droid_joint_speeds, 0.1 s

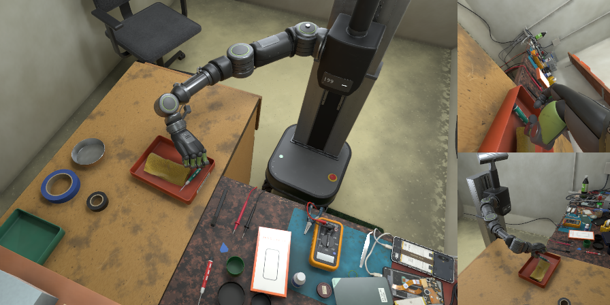R joints 86 45 97 29 -44 -79 -105, 614 -301 41, 35 13 -93, 19 96 20, 9, tips 19 33 97, 21 67 97, 7 49 70, -12 47 64, -26 44 58. Torso joints 621. Camera 1042 48 924, -49 -26 -83, -46 89 0

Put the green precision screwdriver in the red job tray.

[0.22, 0.52, 0.11, 0.90, -0.22, 0.05, 0.53, 0.89, 0.000, 0.000, 0.000, 0.000, 0.000, 0.000, 0.000, 0.000, 0.000, 0.000, 0.000, 0.000, 0.000, 0.000, 0.000, -0.048]
